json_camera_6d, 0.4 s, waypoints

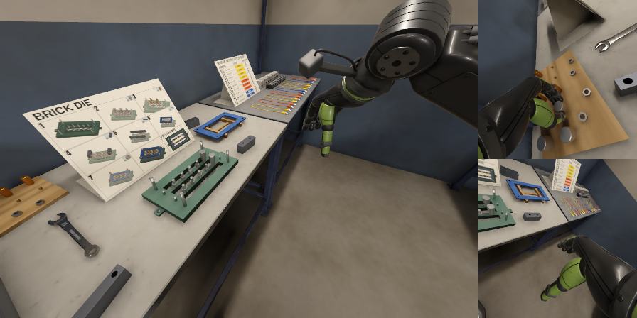R 184 -52 405, 0 79 62, 0 -62 79, 96, tips 15 -12 123, 21 106 124, 4 106 125, -13 107 122, -28 104 102. L -723 170 424, 0 78 62, -31 59 -75, 18, tips 15 -29 124, 24 -63 125, 6 -63 125, -10 -40 64, -21 -39 58. Base. Camera 441, 0 -78 -62
{"right": {"position": [0.184, -0.052, 0.405], "rotation": [-1.000, -0.003, 0.001, 0.003, -0.618, 0.786], "gripper": 0.096, "thumb": [0.015, -0.012, 0.123], "index": [0.021, 0.106, 0.124], "middle": [0.004, 0.106, 0.125], "ring": [-0.013, 0.107, 0.122], "little": [-0.028, 0.104, 0.102]}, "left": {"position": [-0.723, 0.170, 0.424], "rotation": [0.952, 0.194, -0.238, -0.307, 0.590, -0.747], "gripper": 0.018, "thumb": [0.015, -0.029, 0.124], "index": [0.024, -0.063, 0.125], "middle": [0.006, -0.063, 0.125], "ring": [-0.010, -0.040, 0.064], "little": [-0.021, -0.039, 0.058]}, "base": [0.000, 0.000, 0.000]}

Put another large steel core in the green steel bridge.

{"right": {"position": [0.184, -0.052, 0.405], "rotation": [-1.000, -0.004, 0.000, 0.003, -0.619, 0.786], "gripper": 0.096, "thumb": [0.015, -0.012, 0.123], "index": [0.021, 0.106, 0.124], "middle": [0.004, 0.106, 0.125], "ring": [-0.013, 0.107, 0.122], "little": [-0.028, 0.104, 0.102]}, "left": {"position": [-0.722, 0.162, 0.418], "rotation": [0.952, 0.194, -0.238, -0.307, 0.590, -0.747], "gripper": 0.002, "thumb": [0.017, -0.049, 0.117], "index": [0.023, -0.053, 0.122], "middle": [0.006, -0.054, 0.121], "ring": [-0.010, -0.040, 0.060], "little": [-0.020, -0.039, 0.055]}, "base": [0.000, 0.000, 0.000]}
